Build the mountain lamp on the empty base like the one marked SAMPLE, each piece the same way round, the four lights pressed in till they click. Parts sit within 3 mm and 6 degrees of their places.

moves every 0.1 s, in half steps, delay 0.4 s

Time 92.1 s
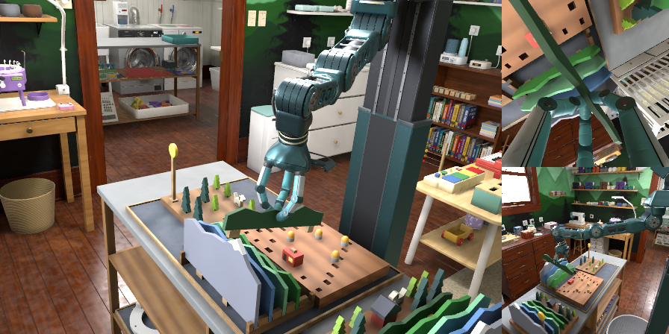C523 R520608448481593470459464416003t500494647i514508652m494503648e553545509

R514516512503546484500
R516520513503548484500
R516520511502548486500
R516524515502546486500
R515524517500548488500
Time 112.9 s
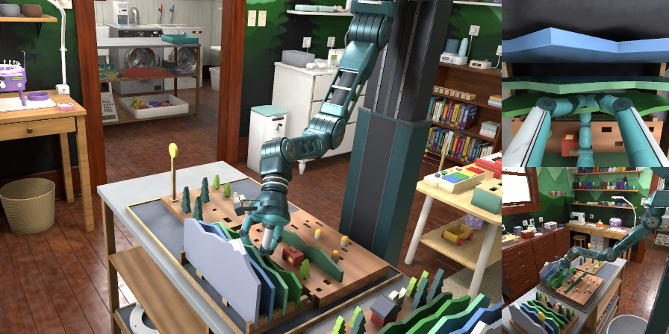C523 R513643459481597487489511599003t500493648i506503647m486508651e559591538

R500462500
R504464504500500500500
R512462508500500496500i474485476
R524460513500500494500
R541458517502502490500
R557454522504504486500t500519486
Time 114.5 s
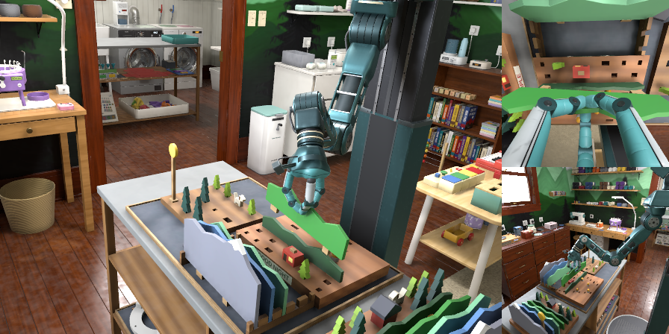C523 R541620477500600499491501600002t500494647i505503647m486508652e568598544

R502540506
R502530502
R500516502
R500504500
hold
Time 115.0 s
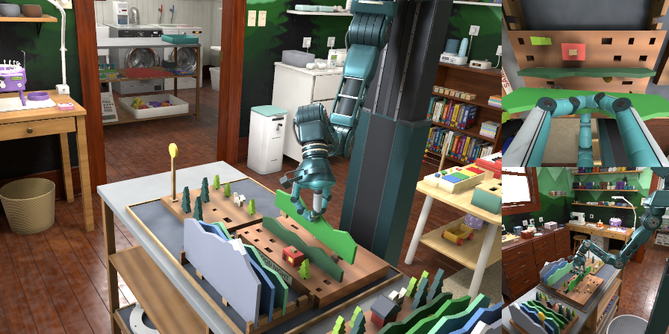C523 R546631483505600503490497599002t500494647i505503647m486508652e571602550

hold
hold
R500500500498498500500
R500502502494498500500
R500502502492498500500
R500502502492498500500
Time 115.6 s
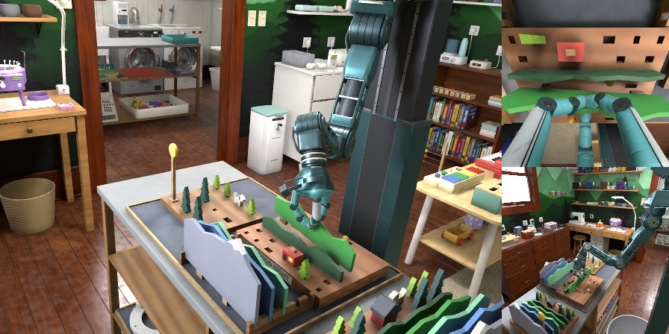C523 R546634483505600503490497599002t500494647i505503647m486508652e572602551

R500504502492498500500
R500504502494498500500
R500502500
R500502500
R500506500
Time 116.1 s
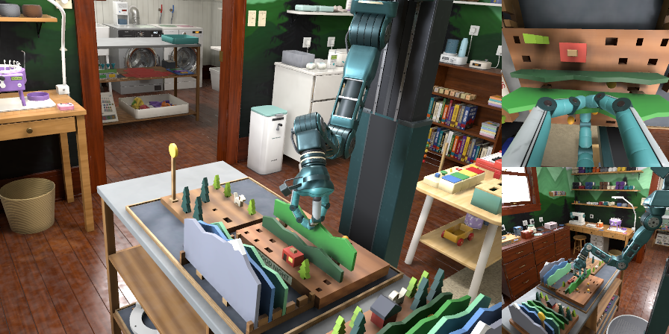C523 R546635483505600497488504599002t500494647i505503647m486508652e572604554

R500508500
R500510500
R500510500
R502510500
R502508500
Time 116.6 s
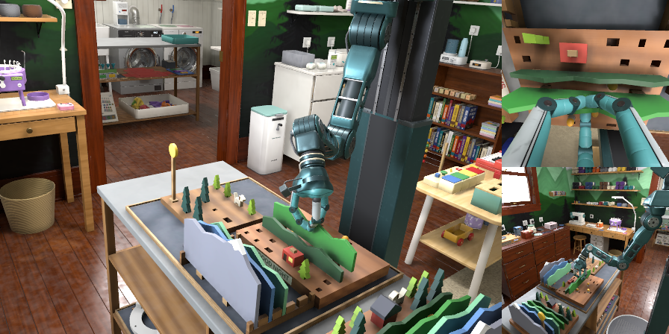C523 R546636483505600496487505599002t500494647i505503647m486508652e573604555

R500508500
R500510500
hold
hold
R500502500m538478467
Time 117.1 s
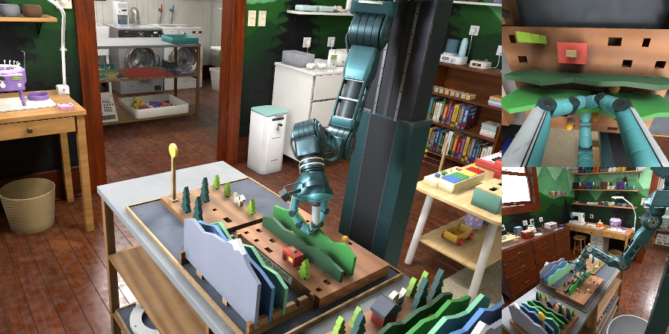C523 R546639483505600496487505599002t500494647i505503647m486508652e573604556

Rt500511492i482489485m529483478
Rt500496501i499500499m511494493
Rt500484505i513507505m496502500
Rt500484505i514508505m494503500
Rt500486504i515509505m494504501
Rt500495501i508504502
Ri502501501m499501501
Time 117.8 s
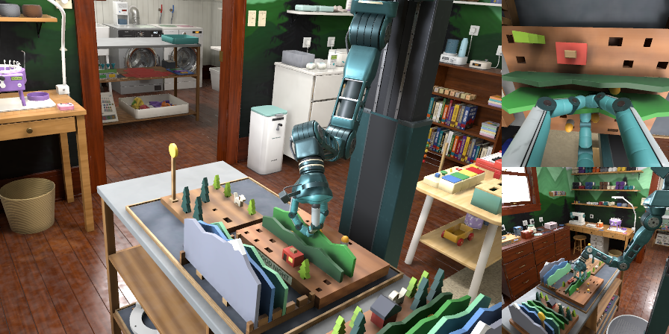C523 R546640483505600496487505599004t500493647i506503647m485508652e573605556

R500498500t500501500
R500490500
R500482500
R500474500
R500470500
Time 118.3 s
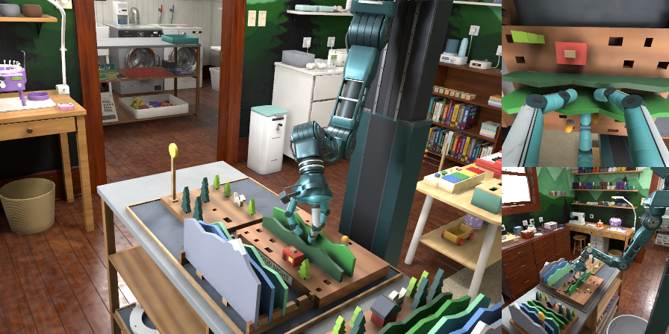C523 R546640483505600496487505599031t500476652i521512653m479512653e573605556

R500478500
hold
hold
hold
R500482500t500502499i497498498m504498498
